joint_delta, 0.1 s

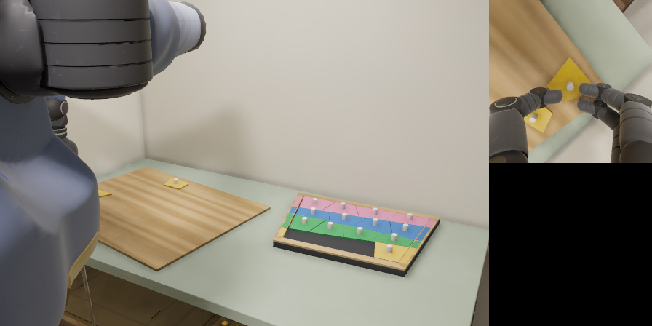R joints 89 2 -107 82 -71 3 69, 746 181 42, -3 4 -100, -19 98 4, 24, tips 0 -24 158, 15 22 160, -15 22 160. Torso joints 763. Base. Camera -517 -470 600, 94 8 -33, 8 -100 0

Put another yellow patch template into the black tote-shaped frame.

R496500499498503496499500t500500500i500501500m500499500
